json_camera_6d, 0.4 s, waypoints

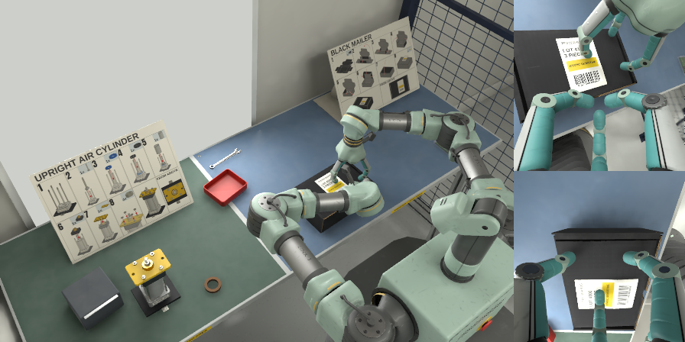R 296 5 1644, 1 65 76, 12 75 -65, 80, tips 0 -48 147, 41 24 147, -41 24 147. L 300 77 1544, 5 1 100, 57 -82 -2, 18, tips 0 17 133, 14 -9 132, -15 -8 133. Base. Camera 1318, 2 -67 -75
{"right": {"position": [0.296, 0.005, 1.644], "rotation": [0.992, -0.099, 0.072, 0.122, 0.753, -0.647], "gripper": 0.080, "thumb": [0.000, -0.048, 0.147], "index": [0.041, 0.024, 0.147], "middle": [-0.041, 0.024, 0.147]}, "left": {"position": [0.300, 0.077, 1.544], "rotation": [-0.819, -0.572, 0.052, 0.572, -0.820, -0.021], "gripper": 0.018, "thumb": [0.000, 0.017, 0.133], "index": [0.014, -0.009, 0.132], "middle": [-0.015, -0.008, 0.133]}, "base": [0.000, 0.000, 0.000]}

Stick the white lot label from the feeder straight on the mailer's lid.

{"right": {"position": [0.274, 0.012, 1.619], "rotation": [0.951, 0.239, -0.198, -0.311, 0.734, -0.604], "gripper": 0.067, "thumb": [0.000, -0.040, 0.142], "index": [0.035, 0.021, 0.143], "middle": [-0.036, 0.020, 0.144]}, "left": {"position": [0.201, 0.100, 1.461], "rotation": [-0.819, -0.572, 0.053, 0.572, -0.820, -0.019], "gripper": 0.040, "thumb": [0.000, 0.028, 0.133], "index": [0.024, -0.014, 0.132], "middle": [-0.024, -0.014, 0.133]}, "base": [0.000, 0.000, 0.000]}
